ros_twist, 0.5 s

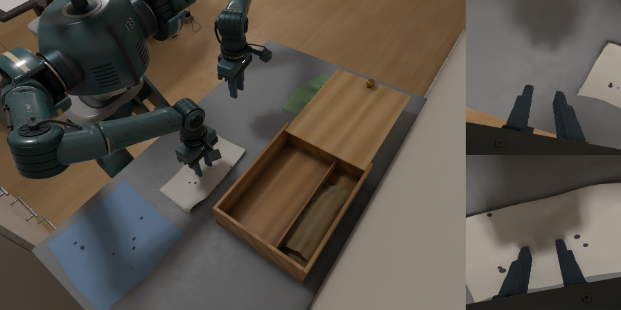R 430 -49 21, 4 0 -100, 2 -100 0, 33. L 388 170 125, -1 1 -100, 15 -99 -1, 28. Base. Camera 833 -355 739, -40 43 -80, 79 62 -6

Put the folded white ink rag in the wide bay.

right_twist: {linear: {x: 0.002, y: 0.001, z: -0.011}, angular: {x: 0.00, y: 0.00, z: 0.00}}
right_gripper: {position: 0.033}
left_twist: {linear: {x: 0.000, y: 0.000, z: 0.000}, angular: {x: 0.00, y: 0.00, z: 0.00}}
left_gripper: {position: 0.028}
cmd_vel: {linear: {x: 0.000, y: 0.000}, angular: {z: 0.000}}
